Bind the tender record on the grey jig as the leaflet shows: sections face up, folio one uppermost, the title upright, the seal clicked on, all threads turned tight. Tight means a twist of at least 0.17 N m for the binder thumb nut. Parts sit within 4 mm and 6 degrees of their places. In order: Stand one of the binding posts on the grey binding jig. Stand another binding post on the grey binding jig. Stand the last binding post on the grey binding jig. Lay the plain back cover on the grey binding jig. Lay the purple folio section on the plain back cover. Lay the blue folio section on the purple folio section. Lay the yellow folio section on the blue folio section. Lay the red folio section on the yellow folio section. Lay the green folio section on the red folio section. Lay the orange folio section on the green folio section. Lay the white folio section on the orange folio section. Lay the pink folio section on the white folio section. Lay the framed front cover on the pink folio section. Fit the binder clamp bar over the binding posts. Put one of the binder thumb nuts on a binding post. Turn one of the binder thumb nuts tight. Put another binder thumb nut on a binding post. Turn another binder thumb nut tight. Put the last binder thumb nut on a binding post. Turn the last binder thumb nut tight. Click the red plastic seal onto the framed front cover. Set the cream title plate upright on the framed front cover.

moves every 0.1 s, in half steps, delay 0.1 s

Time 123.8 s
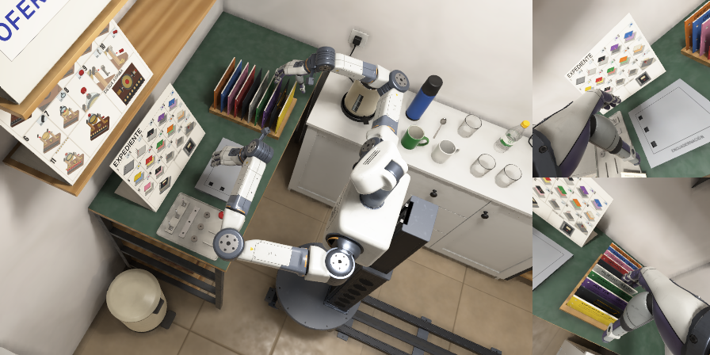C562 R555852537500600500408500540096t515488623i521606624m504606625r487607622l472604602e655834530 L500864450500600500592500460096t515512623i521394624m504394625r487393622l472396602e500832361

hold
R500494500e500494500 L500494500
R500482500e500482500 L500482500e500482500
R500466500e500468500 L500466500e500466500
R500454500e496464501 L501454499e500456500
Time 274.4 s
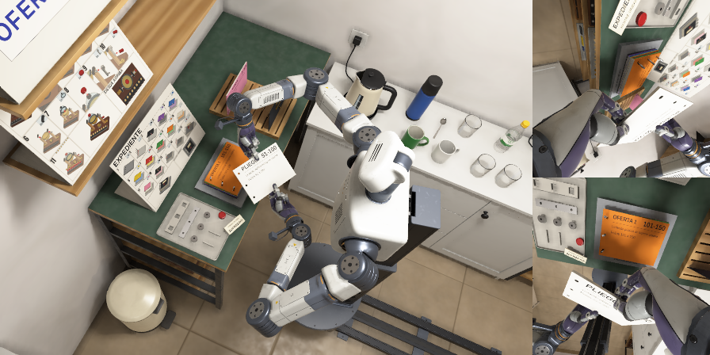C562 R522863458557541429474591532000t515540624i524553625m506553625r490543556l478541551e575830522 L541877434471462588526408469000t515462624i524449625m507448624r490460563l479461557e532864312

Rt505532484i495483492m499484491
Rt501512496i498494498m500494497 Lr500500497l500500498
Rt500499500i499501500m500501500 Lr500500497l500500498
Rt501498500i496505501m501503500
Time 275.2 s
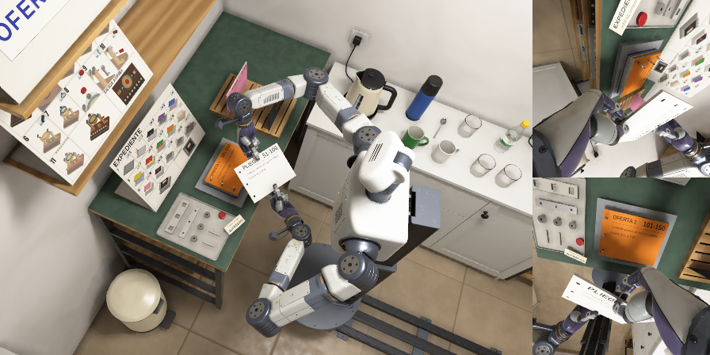C562 R522863458557541429474591532009t515534624i524558626m506558625r490543556l478541551e575830522 L541877434471463588526408470000t514462624i523449625m506448624r490459557l479460552e532864312

Rr500498506l501498505 Lr500498499l500499499
R496498502r500499504l500499504
R493496508t500499500l500500502
R487490518r500498503l500500502
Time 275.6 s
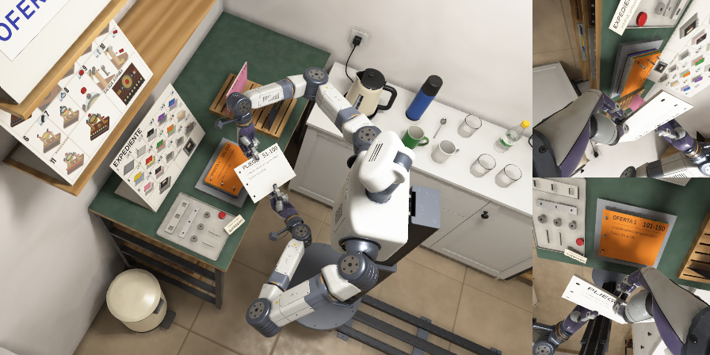C562 R522863458557541429474591532010t515535624i524560626m506559625r490541561l478540555e575830522 L541877434471463588526408470000t514462624i523449625m506448624r490458556l478459551e532864312

R481486531501498502500r500498504
R477482554507496508500
R478482576513494516500r500500502l500500502 L498500501500498500500
R481486599518488524500r500501501 L493502508498496496500
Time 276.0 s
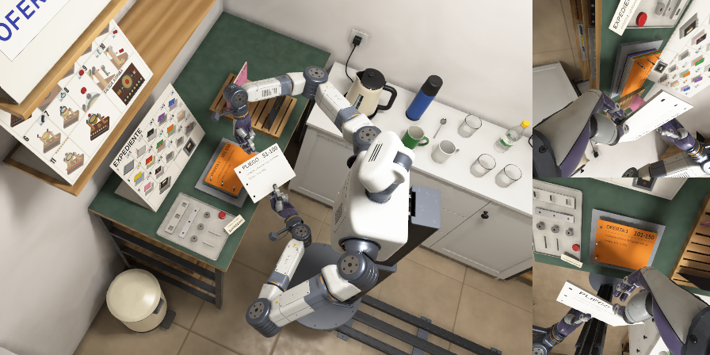C562 R517860467557546431470589534011t515534624i524560626m506559625r490539565l478539557e574828522 L541877434471463588526408470000t514462624i523449625m506448624r490457556l478459551e532864312

R484488616523484530500r500501501 L486506521494492494500
R485492627525484534500l501500501 L471514539490484485500
R484498629526484536500e546476523 L460522556486476478500
R487504630528482535500 L449526569483470473500
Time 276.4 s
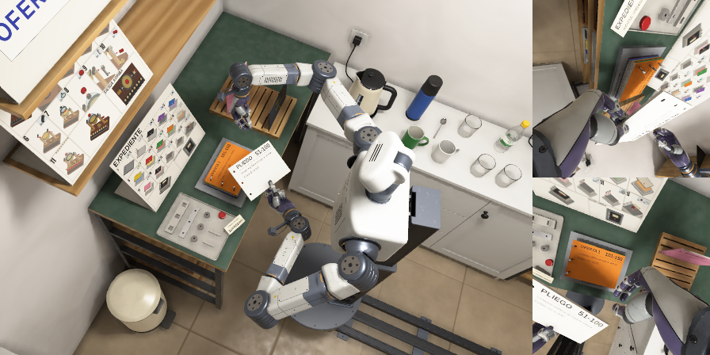C562 R512859497549571449444570544011t515534624i524560626m506559625r490540566l479539559e583822527 L534880442457473586519404479000t514462624i523449625m506448624r490457556l478459551e529865324

R488506628528482535500 L444528574482466471500
R488510628526484536500 L443528575481466469500
R488514628526484536500 L445528571482468471500
R488520628528484535500 L455528559485474476500
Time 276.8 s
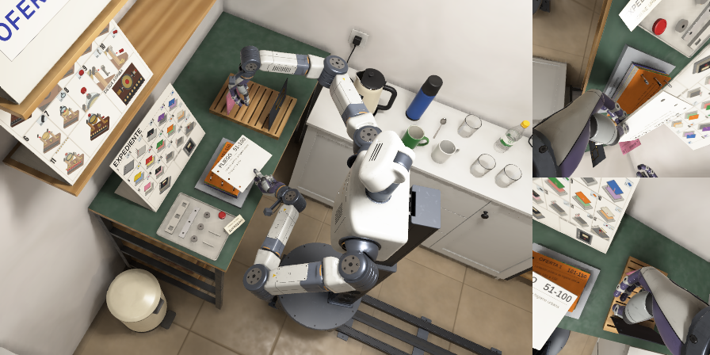C562 R509861526533590471423543547011t515534624i524560626m506559625r490540566l479539559e594821531 L521888457433496574500400495000t514462624i523449625m506448624r490457556l478459551e529866347

R487522626528484535500 L467528543489480481500
R487528626527482538500 L479522525494488489500
R489532618525484534500 L493514508498496496500
R491534601523488529500 L498506501
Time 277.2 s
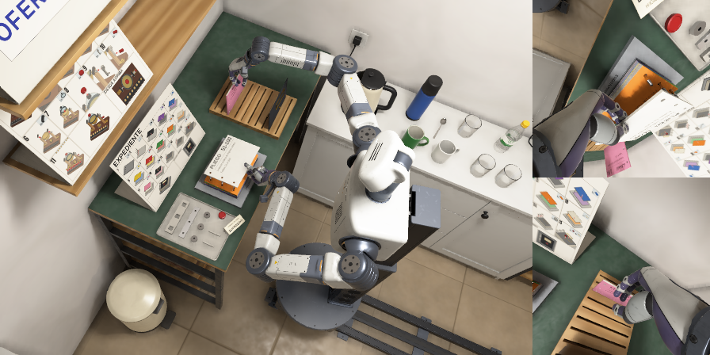C562 R505867550514598489411517542011t515534624i524560626m506559625r490540566l479539559e601821532 L516893463426506568492400500000t514462624i523449625m506448624r490457556l478459551e531866355

R492534573517490523500e522498502 L500502500500500500500
R496530543510494515500e514498501
R499522519
R499512503502500504500
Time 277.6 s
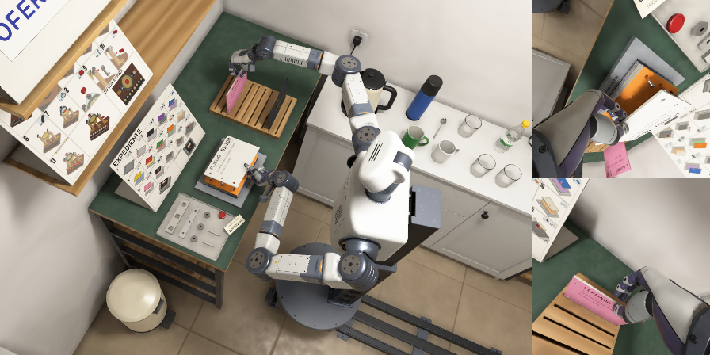C562 R504873565501600500407501538011t515534624i524560626m506559625r490540566l479539559e605822533 L516893463426506567491400500000t514462624i523449625m506448624r490457556l478459551e531866356

hold
R500500500
hold
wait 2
R499500498 Lt508459476i493523487m498517490
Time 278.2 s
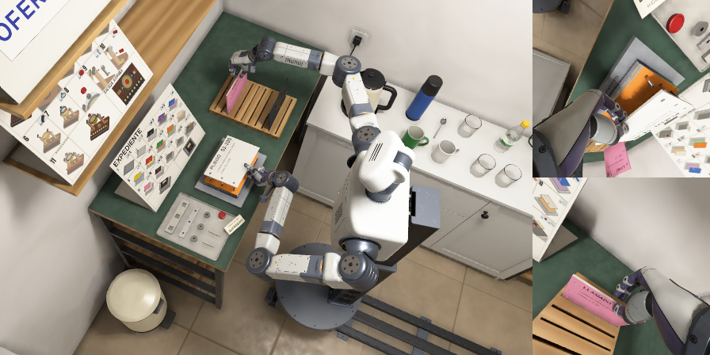C562 R504874565500600501407499538011t515534624i524560626m506559625r490540566l479539559e605822533 L516893463426506567491400500000t514462624i523449625m506448624r490457556l478459551e531866356

hold
hold
hold
R498502501 L500502500502498499500
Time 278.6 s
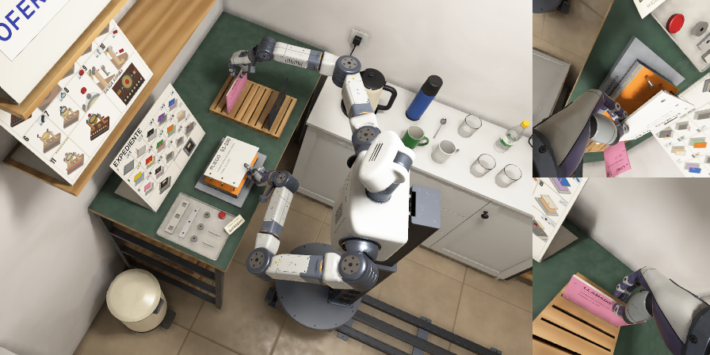C562 R504874565500600501407499538011t515534624i524560626m506559625r490540566l479539559e605822533 L516893463426506567491400500000t515462624i524450625m507448624r490457556l478459551e531866356

R496506502 L500506500504498498500
R495512503 L500508500505498497500
R493518504 L500510500504498495500
R495522503 L500514500
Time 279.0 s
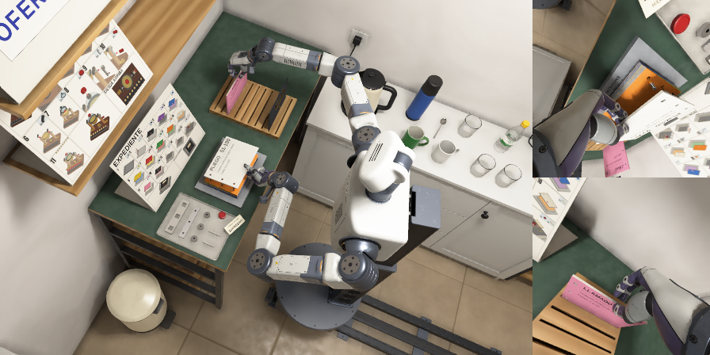C562 R503876565500600501407499538011t515534624i524560626m506559625r490540566l479539559e604823533 L515895463426506566489401497000t515462624i524450625m507448624r490457556l478459551e532867355

R496526502 L500516500
R498526501 L500518500
R499524498 L502518499
R500518500 L500516500498500496500
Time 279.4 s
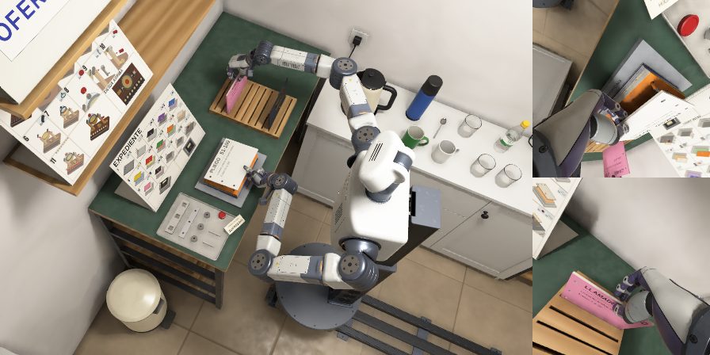C562 R502882566500600501407500538011t515534624i524560626m506559625r490540566l479539559e603825532 L516899463425507566488401497000t515462624i524450625m507448624r490457556l478459551e533869355

R500510500 L498510501496498493500
R500504500 L499504503493498488500
L499502503491500484500
L498500501486502483500
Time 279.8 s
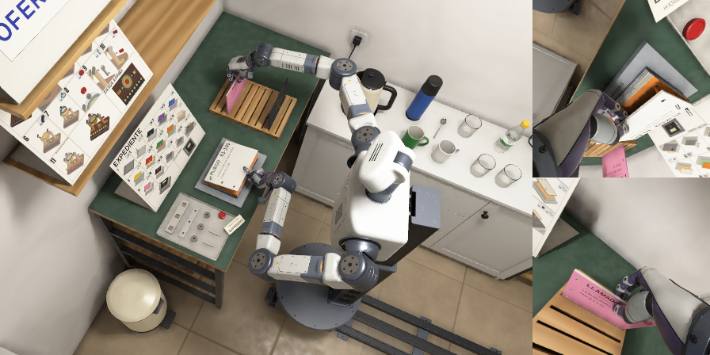C562 R502883566500600501407499538011t515534624i524560626m506559625r490540566l479539559e603825532 L515901464426516565480402501000t515462624i524450625m507448624r490457556l478459551e532868356

L498502501484504484500
L498502501486504487500
L500502500490502490500
L500502500
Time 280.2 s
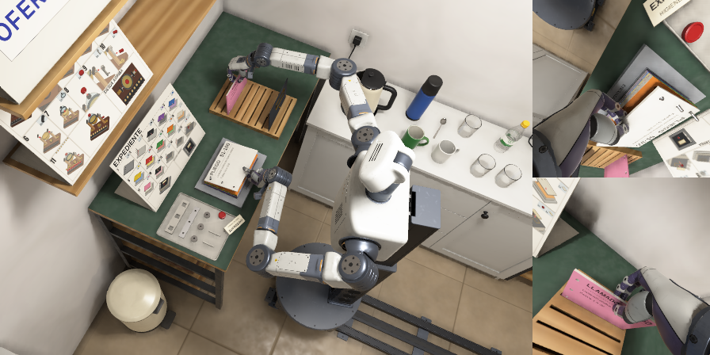C562 R502883566500600501407499538011t515534624i524560626m506559625r490540566l479539559e603825532 L515901464430529565471405510000t515462624i524450625m507448625r490457556l478459551e531865358

hold
hold
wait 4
Rt500505500i500494500m500495500 Lt504478491i496512495m499509495
Lt500499500i500501500m500501500
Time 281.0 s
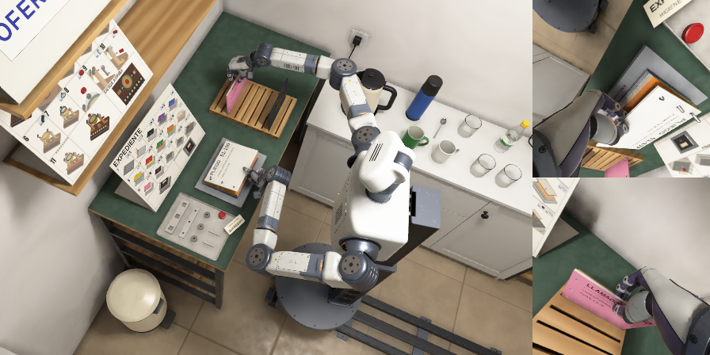C562 R502883566500600501407499538011t515534624i524560626m506559625r490540566l479539559e603825532 L515902464430531565469406511000t515462624i524450625m507448625r490457556l478459551e530864359

Rt500505500i499493499m500495500 L498500501t500502500i500498500m500498500
Rt500501500 Lt500504500i500494501m500496500
Rt502517493i498491496m499493496r500500499l500500499 Lt500509499i501485500m500488499r500501502l500501501
Rt505533483i496484493m499486491r500500497l500500497 Lt501519499i500481500m500479499r500501504l501503503
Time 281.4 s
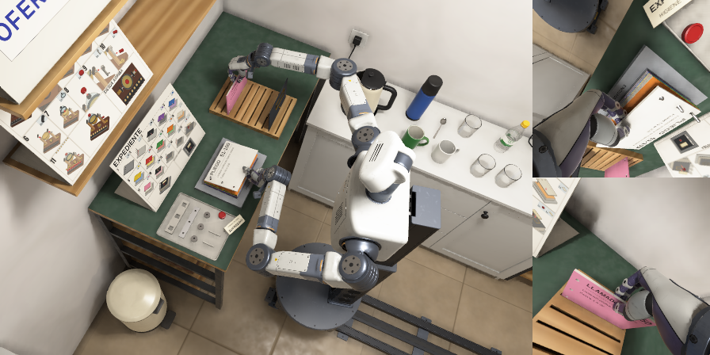C562 R502883566500600501407499538001t515538625i524553625m506554625r490540566l479539559e603825532 L515901464430531565469406511008t515468624i525442626m506446623r490458557l478459551e530864359

Rt507543473i495479489m498480487 L500502500t500514500i499484499m500474501l501502505
Rt507541475m497481488r500500497l501501498 Lt500507501i500485500m499473502r500501506l500501503
Rt506541475i495478489m496480488r500500497l501501498 Lt500500501i500485501m499480502r500501505l500500502
Rl501501498 Li500485500m500483502r500501505l500500502
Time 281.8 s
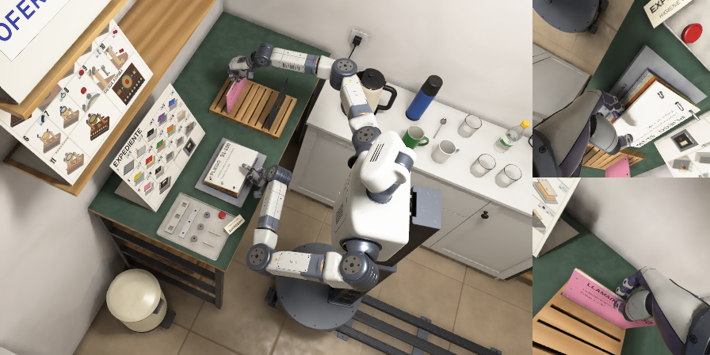C562 R502883565499600501407499538000t515540624i523553625m507553625r490540562l479540556e603825532 L516900464430531565469406511035t515481624i523434624m506428622r490459562l478461556e530864359

Rm498480487r500500497l500500498 Li500485501m500484503r500500502
L496510500i501485501m501485504r500500501l501500502
Rr500501497l500500498 L497510499i501484502
R497500504 L501510497m501486505l500500502
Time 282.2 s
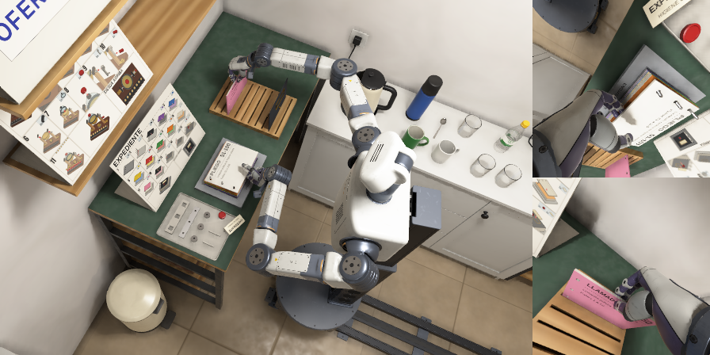C562 R502883565499600501408499538000t515540624i524553625m506553625r490540559l479540553e603825532 L516899464430531565469406511038t515480625i523429624m506425623r490460566l479461558e530864359

R496490502 L510510492i502485501m501487504
R498474501r500501498l500501498 L519510489i502486501m501488504
R498448501 L531506485
R500418500 L536498483m501493502
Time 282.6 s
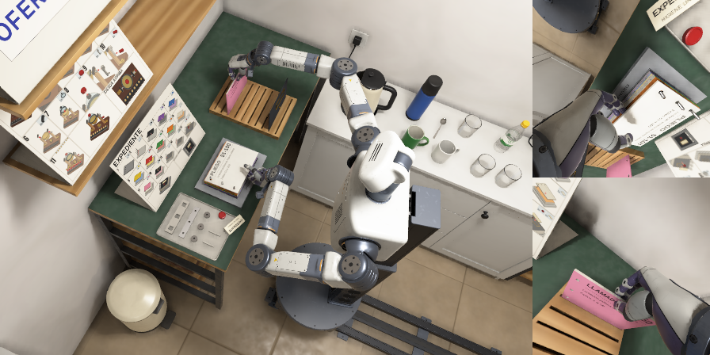C562 R502879566500600501408499538000t515540624i524553625m506553625r490541557l478541551e603825532 L519899462430531565469406512044t515480625i523426625m506416627r490460566l478461559e530864359

R499394498r499502499 L531480485i500499500m500509498
R501378497 L525460487i499509500m500513498
R502380487498500496500 L523446480503504505500i499511500
R504398470493502492500 L525442466509510513500m500505499
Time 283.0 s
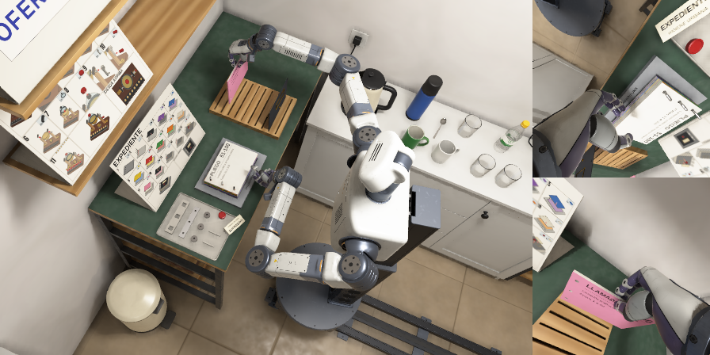C562 R502856565500600501408499538000t514540624i524553625m506553625r490543556l478542551e603820533 L525894459430530565470405511043t515480625i524421626m507424626r490460566l478461559e530865357

R506428444490506485500 L527448442518518524500e483500427
R511460412483510477500e478482498 L534460413526528536500e488506381
R514486388477514471500 L542476393533536544500e500506345
R517498377477516470500 L546490384536540549500
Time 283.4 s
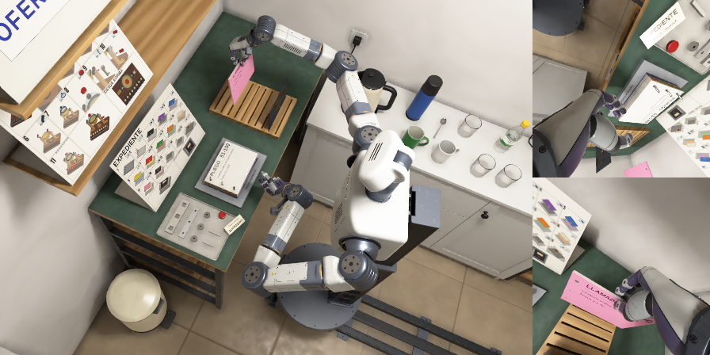C562 R505843547514598488412518544000t514540624i524553625m506553625r489543556l478542551e598816532 L534882442441500581496400497039t515480625i524426626m507427625r490460566l478461559e527864333

R519506371476516468500 L545498394535538547500
R520508373475516466500 L541504412532536542500
R519514376473516467500 L530504443523528530500
R519522376473514467500e465504490 L515502478513518520500
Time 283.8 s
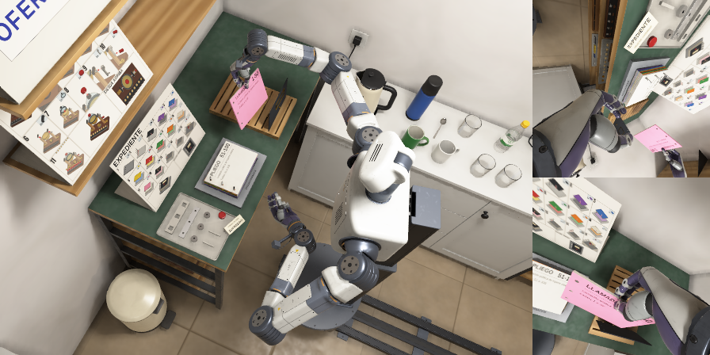C562 R511843519534589468425546548000t514540624i524552625m506553625r489543556l478542551e591816531 L543880423468467589521406473039t515480625i524426626m507427625r490460566l478461559e536863302

R518530379475514466500 L502500504506508511500
R518536379475516466500 L496498514
R519542376474516469500 L497496511
R522542377474516469500
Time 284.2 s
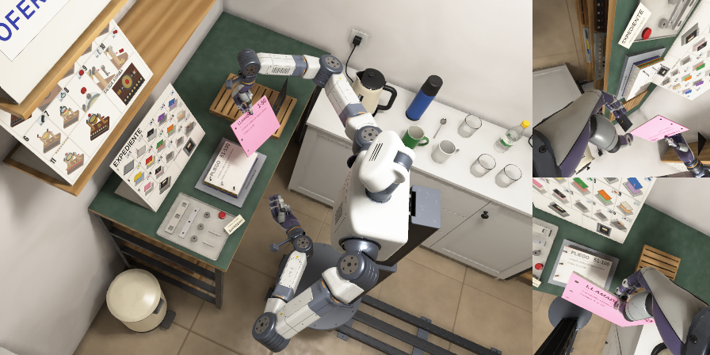C562 R515849496547574452441567546000t514540624i524552625m506553625r489543556l478542551e585818529 L543880425472464589524408470039t515480625i524426626m507427625r490460566l478461559e537863301

R522542374476516468500
R522542377476514468500
R518542390476514472500e473528483
R515542410480512477500
